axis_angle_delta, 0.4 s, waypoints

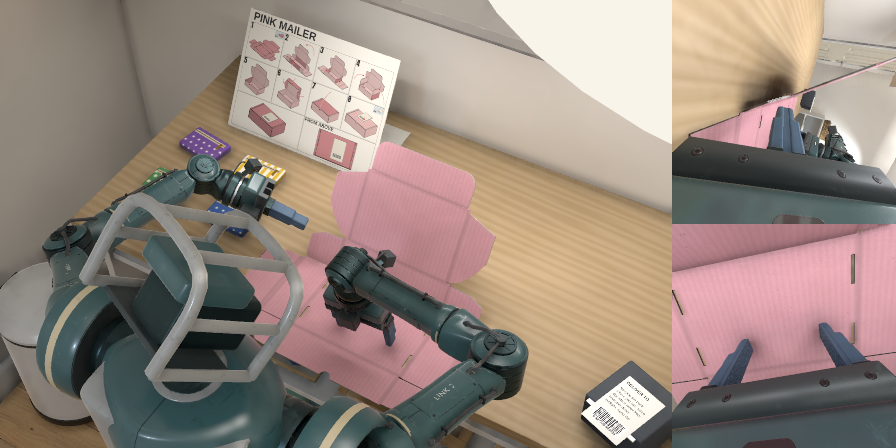R 442 -14 784, 19 -1 -98, 5 -100 2, 89. L 565 201 835, 21 -91 -35, -1 -36 93, 0. Base. Camera -535 -647 2340, 55 39 -74, 53 -85 -5

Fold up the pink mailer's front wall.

right position: 4.8 -0.8 -0.2; rotation: -0.12 0.67 0.73 15.9; gripper: 9.2
left position: -10.4 1.0 0.8; rotation: 0.99 -0.02 -0.13 27.5; gripper: 0.0
base: 0.0 0.0 0.0
